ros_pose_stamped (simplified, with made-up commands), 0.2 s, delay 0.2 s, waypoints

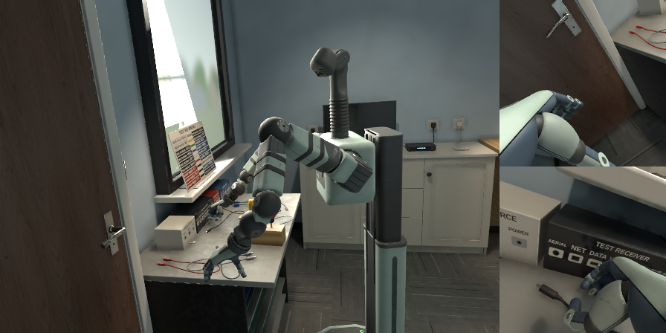R 594 -383 38, 27 42 -87, 84 -54 0, 9, tips 15 24 91, 14 55 92, 5 36 62, -8 33 56. L 482 381 190, -3 -17 -99, -99 17 0, 81, tips 13 10 103, 18 -89 104, 3 -90 105, -11 -90 102. Base. Camera 385 1309 739, 0 -97 -25, -100 2 -8
right_pose: {position: {x: 0.5935, y: -0.3825, z: 0.0384}, orientation: {x: -0.847, y: -0.464, z: -0.226, w: 0.123}}
right_gripper: {position: 0.0087}
right_thumb: {thumb_x: 0.0147, thumb_y: 0.0241, thumb_z: 0.0907}
right_index: {index_x: 0.0144, index_y: 0.0548, index_z: 0.0920}
right_middle: {middle_x: 0.0048, middle_y: 0.0361, middle_z: 0.0622}
right_ring: {ring_x: -0.0085, ring_y: 0.0334, ring_z: 0.0558}
left_pose: {position: {x: 0.4820, y: 0.3810, z: 0.1904}, orientation: {x: 0.642, y: -0.762, z: 0.056, w: 0.064}}
left_gripper: {position: 0.0806}
left_thumb: {thumb_x: 0.0126, thumb_y: 0.0103, thumb_z: 0.1033}
left_index: {index_x: 0.0177, index_y: -0.0890, index_z: 0.1043}
left_middle: {middle_x: 0.0033, middle_y: -0.0895, middle_z: 0.1053}
left_ring: {ring_x: -0.0105, ring_y: -0.0901, ring_z: 0.1021}
base: {forward: 0.0000, left: 0.0000, turn_left: 0.000}

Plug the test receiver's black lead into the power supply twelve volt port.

right_pose: {position: {x: 0.5982, y: -0.3808, z: 0.0311}, orientation: {x: -0.848, y: -0.463, z: -0.228, w: 0.123}}
right_gripper: {position: 0.0094}
right_thumb: {thumb_x: 0.0142, thumb_y: 0.0236, thumb_z: 0.0908}
right_index: {index_x: 0.0143, index_y: 0.0549, index_z: 0.0919}
right_middle: {middle_x: 0.0046, middle_y: 0.0365, middle_z: 0.0636}
right_ring: {ring_x: -0.0085, ring_y: 0.0336, ring_z: 0.0563}
left_pose: {position: {x: 0.4807, y: 0.3806, z: 0.1914}, orientation: {x: 0.644, y: -0.761, z: 0.055, w: 0.061}}
base: {forward: 0.0002, left: -0.0001, turn_left: 0.001}
